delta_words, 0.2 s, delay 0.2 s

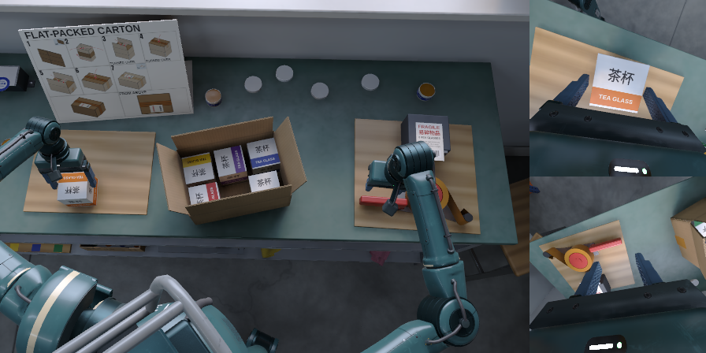R 281 1007 293, -1 100 2, -99 -1 12, 60. L -532 1181 357, 1 93 -36, -100 -1 -6, 97. Base. Camera 1265, 0 95 30, 100 0 0

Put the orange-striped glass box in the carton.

R right 0 L right 0 close 6 B500500500
